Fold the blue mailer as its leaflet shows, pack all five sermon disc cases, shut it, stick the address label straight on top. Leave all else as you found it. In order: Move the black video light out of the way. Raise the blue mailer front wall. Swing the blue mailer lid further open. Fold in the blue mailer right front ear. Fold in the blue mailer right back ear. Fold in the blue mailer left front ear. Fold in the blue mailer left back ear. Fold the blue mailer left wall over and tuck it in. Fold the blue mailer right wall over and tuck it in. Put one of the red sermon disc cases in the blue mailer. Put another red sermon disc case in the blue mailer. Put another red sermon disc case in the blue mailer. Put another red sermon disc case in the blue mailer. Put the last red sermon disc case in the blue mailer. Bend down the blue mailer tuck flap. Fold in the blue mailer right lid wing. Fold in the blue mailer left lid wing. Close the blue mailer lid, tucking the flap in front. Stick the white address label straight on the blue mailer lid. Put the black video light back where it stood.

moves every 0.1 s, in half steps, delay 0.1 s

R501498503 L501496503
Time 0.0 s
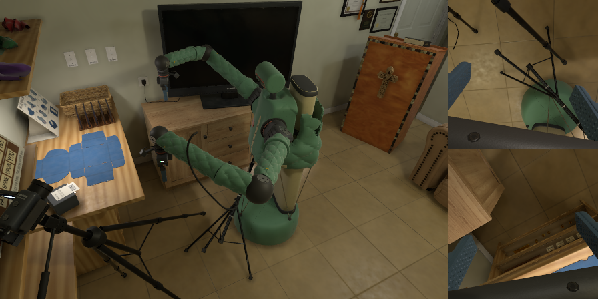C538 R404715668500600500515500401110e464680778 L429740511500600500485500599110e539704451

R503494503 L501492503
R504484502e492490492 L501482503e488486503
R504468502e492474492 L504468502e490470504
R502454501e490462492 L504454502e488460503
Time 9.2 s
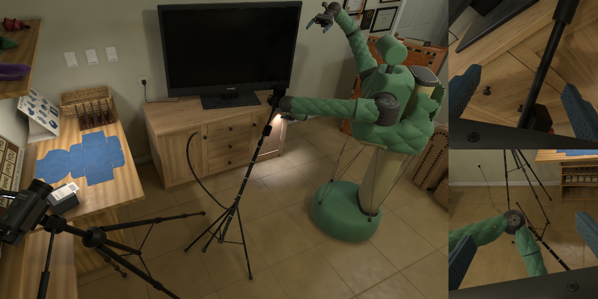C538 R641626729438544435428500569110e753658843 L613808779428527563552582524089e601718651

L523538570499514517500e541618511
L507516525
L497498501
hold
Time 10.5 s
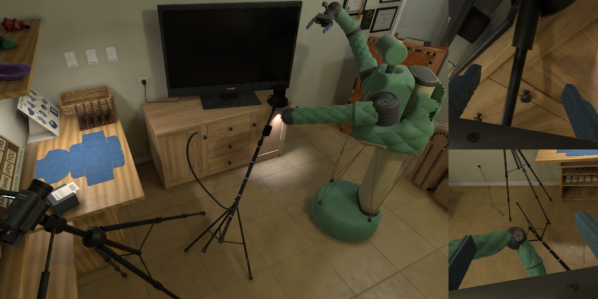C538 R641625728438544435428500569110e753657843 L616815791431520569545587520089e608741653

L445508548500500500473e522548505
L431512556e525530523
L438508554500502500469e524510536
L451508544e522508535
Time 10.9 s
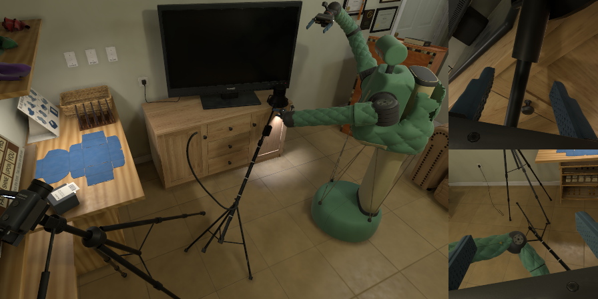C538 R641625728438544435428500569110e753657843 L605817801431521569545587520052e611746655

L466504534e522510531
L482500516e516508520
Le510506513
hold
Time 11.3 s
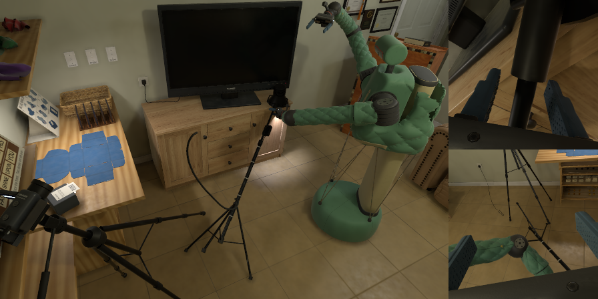C538 R641625728438544435428500569110e753657843 L599819807431521569546587519049e614747659

L501496498502500501460
L501496498502500501460
L503496499500500500460
L503496499500500500463
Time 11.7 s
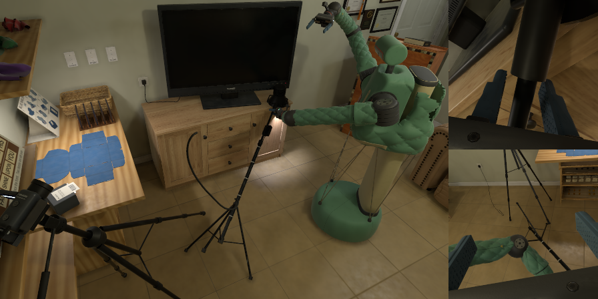C538 R641625728438544435428500569110e753657843 L599819807431520570546587520026e614747659

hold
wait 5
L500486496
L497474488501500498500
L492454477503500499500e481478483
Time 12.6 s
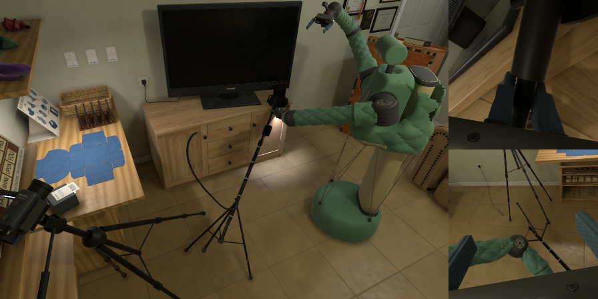C538 R641625728438544435428500569110e753657843 L599819807431520570546587520018e614747659

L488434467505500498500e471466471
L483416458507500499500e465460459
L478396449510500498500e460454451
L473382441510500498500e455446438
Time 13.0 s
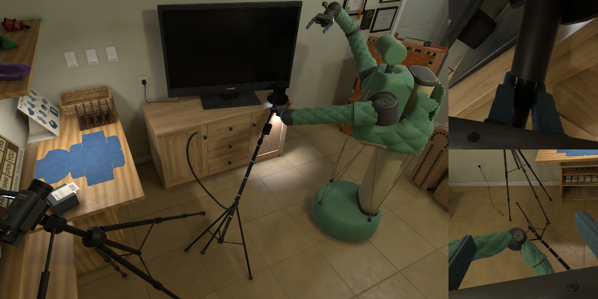C538 R641625728438544435428500569110e753657843 L597809801432520570548585522020e608741652

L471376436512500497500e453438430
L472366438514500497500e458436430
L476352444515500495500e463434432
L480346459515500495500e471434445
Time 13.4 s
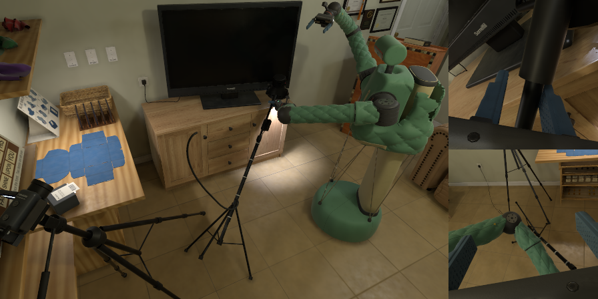C538 R641625728438544435428500569110e753657843 L592787789432517571550582528022e598728637

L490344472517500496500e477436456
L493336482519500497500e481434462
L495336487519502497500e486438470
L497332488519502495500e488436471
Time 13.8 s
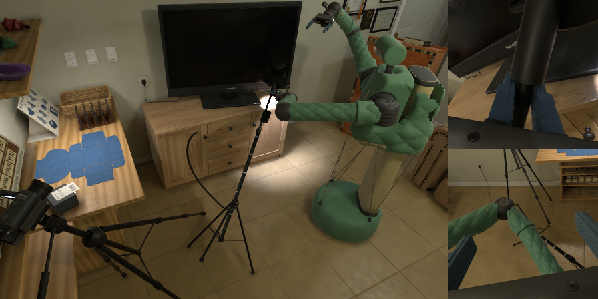C538 R641625728438544435428500569110e753657843 L588759781432513572554576536018e592714625

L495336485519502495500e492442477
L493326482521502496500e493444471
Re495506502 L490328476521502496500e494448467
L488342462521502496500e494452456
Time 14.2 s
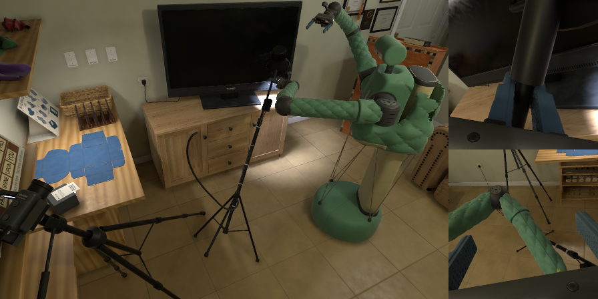C538 R641625728438544435428500569110e753657843 L587728778432509573557569545017e590701618

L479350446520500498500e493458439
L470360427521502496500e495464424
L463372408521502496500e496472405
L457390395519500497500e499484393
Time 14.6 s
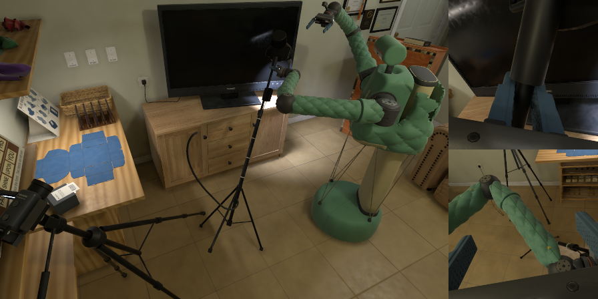C538 R641625728438544435428500569110e753657843 L582701768433503574561560552018e589691604

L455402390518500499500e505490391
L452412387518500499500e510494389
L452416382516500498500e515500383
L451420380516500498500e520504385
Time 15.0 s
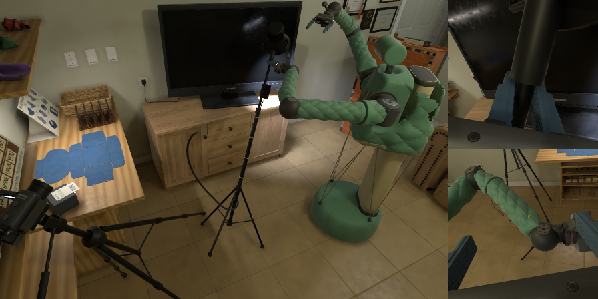C538 R641625728438544435428500569110e754658843 L573685745433499574563552557018e590686580

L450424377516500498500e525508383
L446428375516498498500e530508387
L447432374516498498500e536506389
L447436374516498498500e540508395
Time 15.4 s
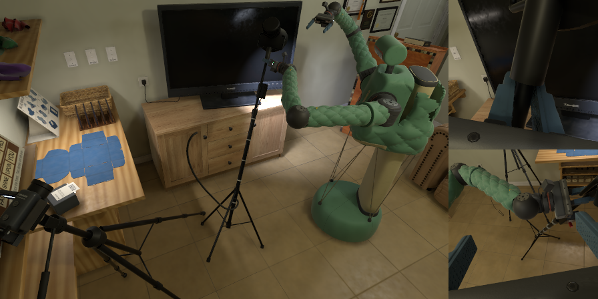C538 R641625728438544435428500569110e754658843 L562672721434495575565545561018e596685554

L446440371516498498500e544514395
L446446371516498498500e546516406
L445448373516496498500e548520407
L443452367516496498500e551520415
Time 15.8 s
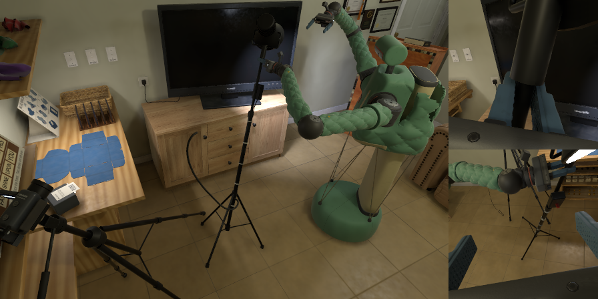C538 R641625728438544435428500569110e754658843 L552662696434491574567538564018e606684531

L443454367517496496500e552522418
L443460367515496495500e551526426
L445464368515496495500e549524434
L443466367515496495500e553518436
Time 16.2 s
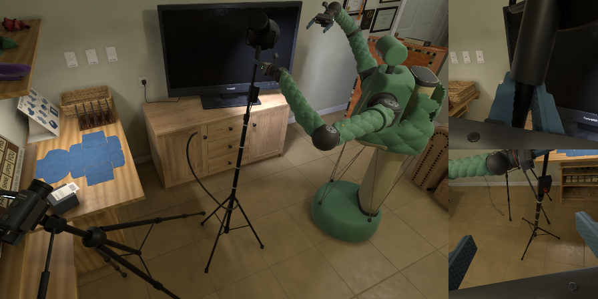C538 R641625728438544435428500569110e754658843 L541654669433487574568530567018e618686512

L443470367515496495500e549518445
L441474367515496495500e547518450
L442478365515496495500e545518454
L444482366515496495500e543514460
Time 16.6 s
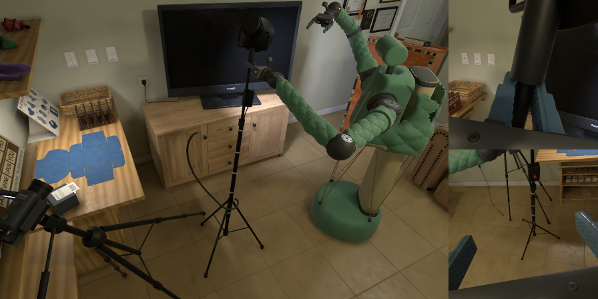C538 R641625728438544435428500569110e754659843 L529649642433483572569522569018e631687498

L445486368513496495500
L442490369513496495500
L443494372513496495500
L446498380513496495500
